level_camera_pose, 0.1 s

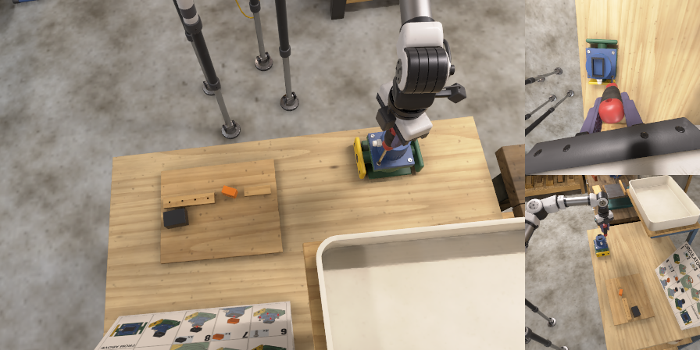R 196 757 349, 1 100 0, 35 -1 -94, 31. Base. Camera 995, -9 94 33, 100 9 0
R549689337501600500535499406031 B500500500

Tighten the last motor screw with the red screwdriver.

R549690337501600499481499402022
